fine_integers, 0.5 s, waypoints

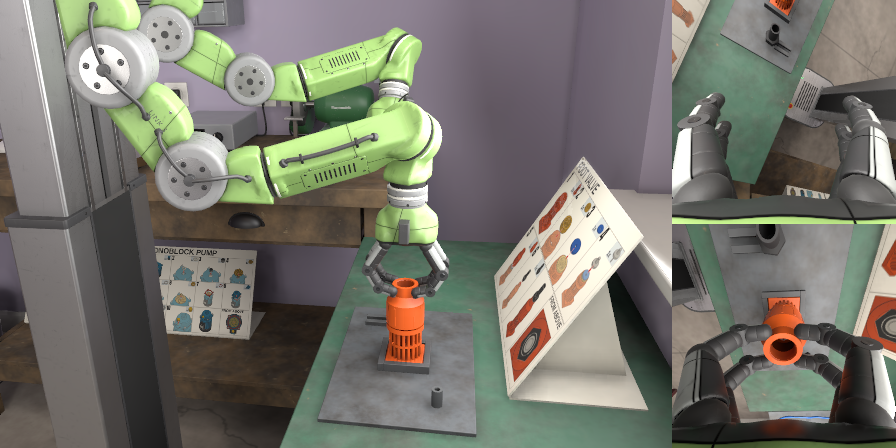R 473 -89 126, 0 0 -100, 100 -2 0, 21, tips 19 -19 130, 18 18 130, -18 18 130, -18 -19 130. L 404 213 235, -8 -46 -88, -89 -37 27, 126, tips 18 74 147, 18 -74 147, -18 -74 147, -18 74 147. Base. Camera 536 -963 564, -18 92 -34, 98 18 -3
47256,-8911,12618,-22389,-21997,65,2083,1903,-1890,12953,1842,1794,13042,-1842,1750,13001,-1842,-1894,13043,40379,21347,23506,22742,-14175,2518,12610,1842,7401,14657,1842,-7408,14653,-1842,-7408,14653,-1842,7409,14653,0,0,0

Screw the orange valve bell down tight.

47271,-8880,12635,-18820,-25097,29,2635,1912,-2142,12952,1842,2096,13041,-1842,2061,12998,-1842,-2210,13032,40426,21390,23462,22743,-14184,2520,12610,1842,7401,14657,1842,-7408,14653,-1842,-7408,14653,-1842,7409,14653,-40,17,1
